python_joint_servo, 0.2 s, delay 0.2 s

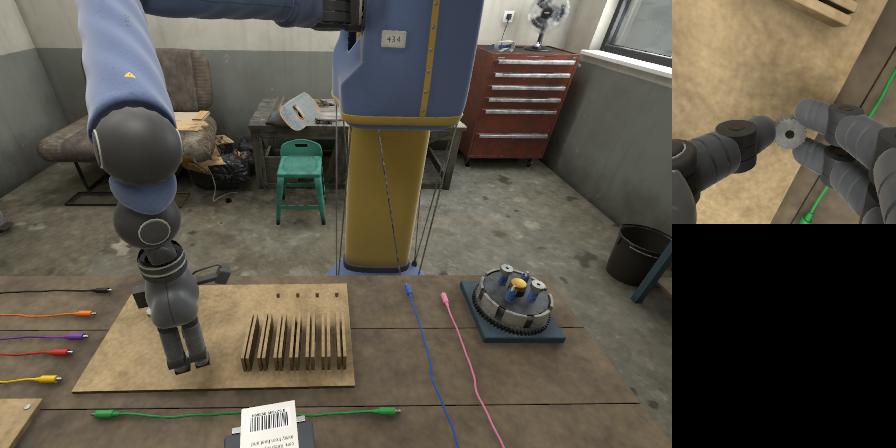R joints 99 44 -121 80 -66 10 105, 866 -437 65, 1 0 -100, 92 38 1, 11, tips 0 -17 176, 15 17 178, -15 17 178. Torso joints 733. Base. Camera 1228 -191 579, -82 -1 -57, -2 100 1
arm.servo_j([1.733, 0.762, -2.120, 1.405, -1.151, 0.172, 1.831])
arm.gripper.move(0.011)
arm.move_thumb(0.000, -0.017, 0.176)
arm.move_index(0.015, 0.017, 0.178)
arm.move_middle(-0.015, 0.017, 0.178)
torso.move(0.733)
base.move(0.000, 0.000, 0.000)

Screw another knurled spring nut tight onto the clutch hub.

arm.servo_j([1.827, 0.685, -2.187, 1.551, -1.119, 0.190, 1.374])
arm.gripper.move(0.000)
arm.move_thumb(0.000, -0.010, 0.174)
arm.move_index(0.015, 0.010, 0.176)
arm.move_middle(-0.015, 0.013, 0.177)
torso.move(0.732)
